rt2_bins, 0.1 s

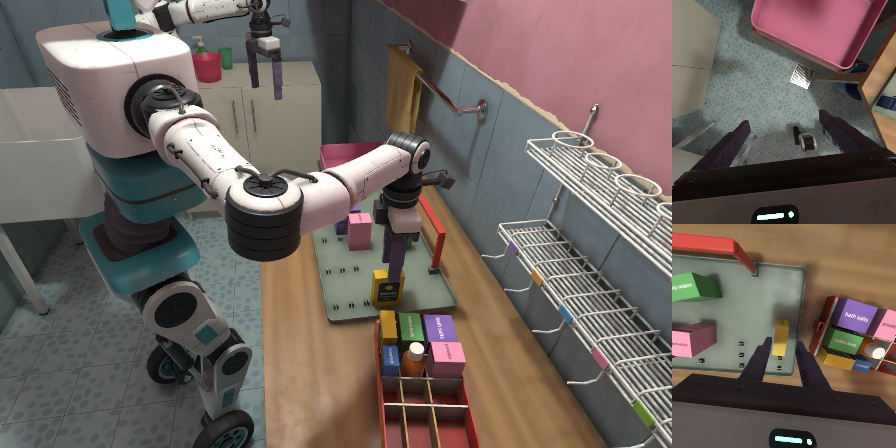R 321 -511 118, 0 -1 -100, -57 -82 0, 44. L 521 257 226, 0 0 -100, 0 -100 0, 128. Base. Camera -160 -888 687, 52 60 -61, 76 -65 2

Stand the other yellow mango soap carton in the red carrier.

0 129 129 128 128 128 128 167 128 128 128 128 128 128 0 128 128 128
